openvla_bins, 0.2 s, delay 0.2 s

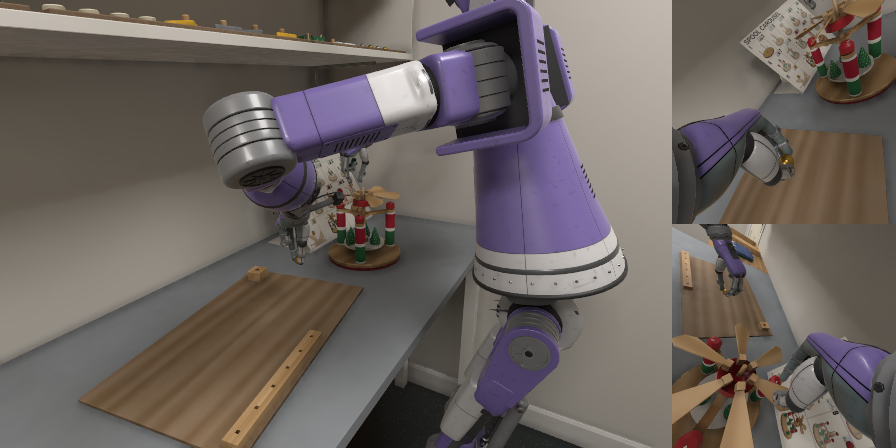R 58 -140 1205, 4 94 34, -94 15 -29, 7, tips 15 31 124, 15 63 125, 6 43 74, -10 40 66. L -87 77 921, 4 94 33, 35 30 -89, 12, tips 15 -34 124, 24 -61 125, 7 -61 125, -10 -42 56. Base. Camera 501, -4 -94 -33

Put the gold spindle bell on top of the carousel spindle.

144 111 130 128 141 132 20 128 128 128 128 128 128 128 128 128 128 128 128 143 101 147 128 128 128 0 128 128 128 128 128 128 128 128 128 128 128 128 128 128 128
